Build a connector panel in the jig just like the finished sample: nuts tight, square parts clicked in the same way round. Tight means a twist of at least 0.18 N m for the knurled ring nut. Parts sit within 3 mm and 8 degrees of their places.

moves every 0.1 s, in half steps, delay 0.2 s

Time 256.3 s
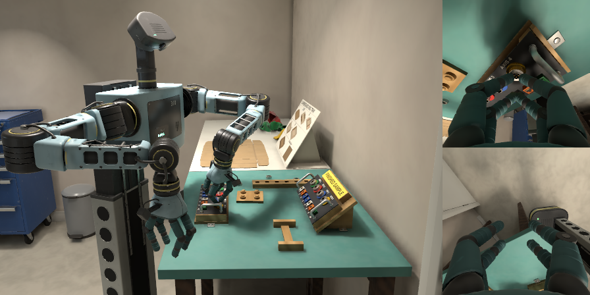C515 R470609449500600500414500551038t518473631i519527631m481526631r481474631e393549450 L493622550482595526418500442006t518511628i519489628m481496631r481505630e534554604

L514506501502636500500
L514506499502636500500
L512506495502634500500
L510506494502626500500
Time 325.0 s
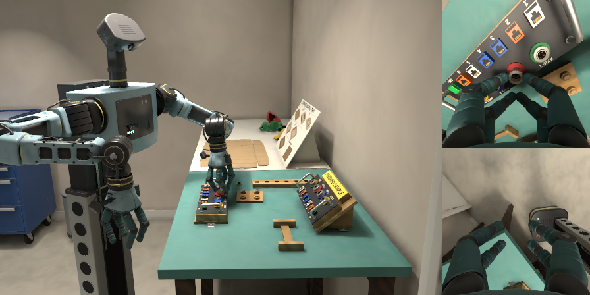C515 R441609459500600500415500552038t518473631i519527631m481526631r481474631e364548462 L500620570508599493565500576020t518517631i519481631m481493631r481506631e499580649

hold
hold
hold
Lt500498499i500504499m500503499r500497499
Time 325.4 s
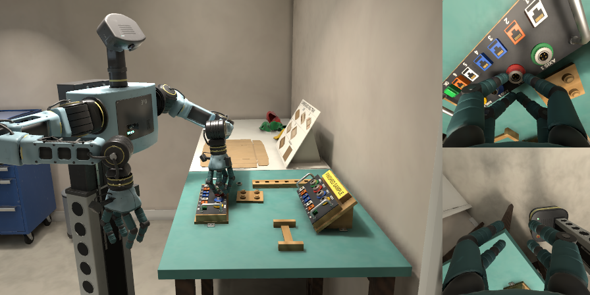C515 R441609459500600500415500552038t518473631i519527631m481526631r481474631e364548462 L500622570508599493565500576021t518517631i519481631m481493631r481506631e498580649

Lt500499500i500501500m500501500r500499500
Lt500501500i500499500m500499500r500501500
Lt500503500i500497500m500497500r500503500
Lt500505500i500495500m500495500r500505500
Lt500508500i500492500m500485500r500515500
Lt500503500i500496500
Li500501500
hold
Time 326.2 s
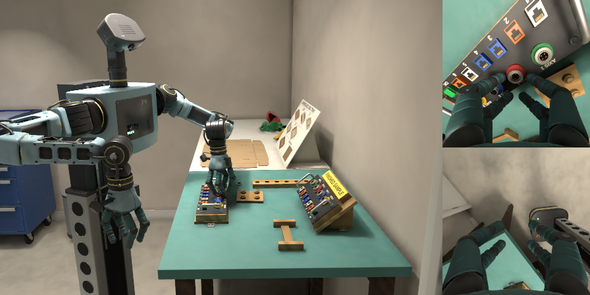C515 R441609459500600500415500552038t518473631i519527631m481526631r481474631e364548462 L500622570508599493565500576034t518524631i519474631m481485631r481515631e498580649

hold
L498500504498500498500r500501500
L498500504490500490500
L496500504483500481500t500494500i500506500m500505500r500495500
L496500504477500475500
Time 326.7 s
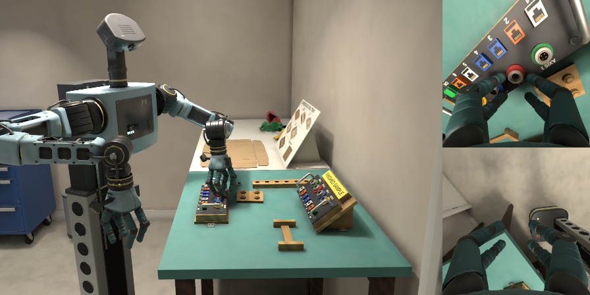C515 R441609459500600500415500552038t518473631i519527631m481526631r481474631e364548462 L500622570508599493565500576031t518523631i519476631m481477631r481523631e498580650

L494498506477500473500t500494500i500506500m500505500r500495500
L496498504483500479500t500498499i500503499m500502499r500498499
L496498502489506488500t500494497i500511496m500509496r500491496
L496500500494536496500t500489495i500518492m500516493r500484493
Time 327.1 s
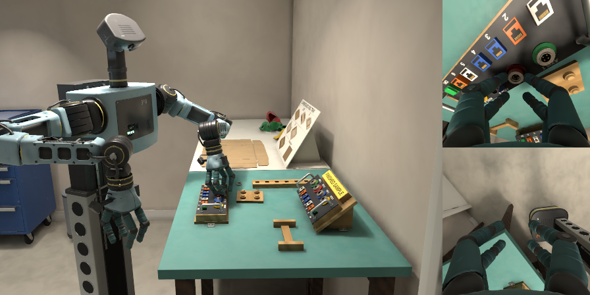C515 R441609459500600500415500552038t518473631i519527631m481526631r481474631e364548462 L499622570520596483565500576022t518518632i519480632m481481631r481518631e496581655

L492500498498570500500t500487494i500521491m500518492r500482492
L488500497500604500500t500487495i500521491
L486498497500628500500t500486495i500522491m500509496r500491496
L484498499500640500500e509462520
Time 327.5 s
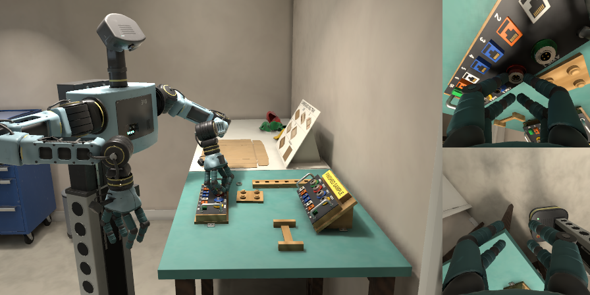C515 R441609459500600500415500552038t518473631i519527631m481526631r481474631e364548462 L499622570521595475576500564019t518517630i519482631m481494626r481506626e495579659

L484498501500646500500
L484498505500646500500
L484500507498646500500
L486498511498648502500t500487495i500520492m500507497r500493497
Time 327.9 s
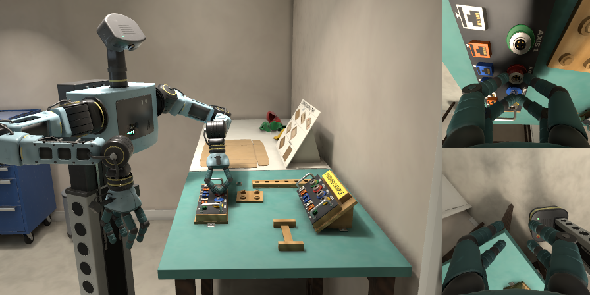C515 R441609459500600500415500552038t518473631i519527631m481526631r481474631e364548462 L496622569499595468600500496019t518517630i519482631m481494626r481506626e496574663

L487498513500648502500
L491498516500648500500
L493500518500646500500t500488496i500519493m500506498r500494498
L497498520500646500500
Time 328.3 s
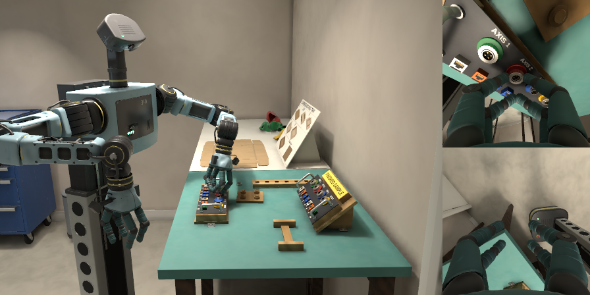C515 R441609459500600500415500552038t518473631i519527631m481526631r481474631e364549462 L493622570476595479565500424019t518517630i519482631m481494626r481506626e499572658

L499498520500646500500i500518493m500505498r500495498
L503500518500648500500t501489496i500517493
L505500516500648500500i500515494m500503498r500497498e521472437
L509500514500646500500t500490497i500514495m500502499r500498499e522456441
